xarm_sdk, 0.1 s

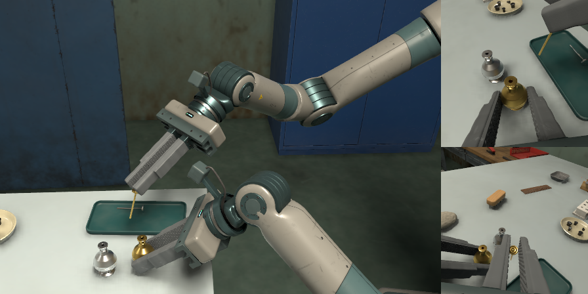R 742 243 129, 56 68 -47, 78 -63 2, 14. L 716 308 22, 76 -8 -64, -11 -99 0, 40. Camera 512 904 634, 11 -84 -53, -99 -13 1
right.set_servo_cartesian([742.2, 243.0, 128.9, 177.9, -61.6, 53.1])
right.set_gripper_position(91)
left.set_servo_cartesian([716.0, 307.9, 22.3, 179.8, -49.8, -5.9])
left.set_gripper_position(262)

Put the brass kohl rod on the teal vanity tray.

right.set_servo_cartesian([747.7, 218.0, 100.8, 180.2, -65.7, 44.0])
right.set_gripper_position(59)
left.set_servo_cartesian([716.2, 308.1, 21.9, 179.8, -49.8, -5.9])
left.set_gripper_position(210)
